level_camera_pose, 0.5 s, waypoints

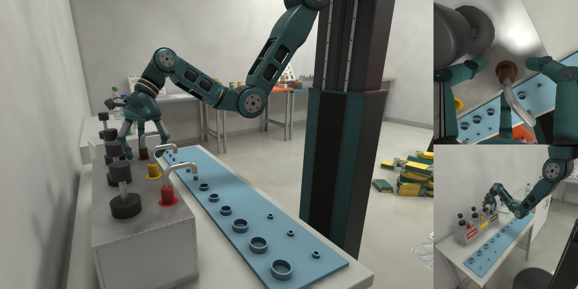R -210 223 647, -11 99 3, 63 4 78, 66, tips 0 -42 152, 36 21 152, -36 21 152. Base. Camera 376, -1 31 95, 100 4 0
R448556412489599503563504578066t500500500i500500500m500500500 B500500500

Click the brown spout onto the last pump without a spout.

R454535414496600501568501574076t500495500i504502500m495503500
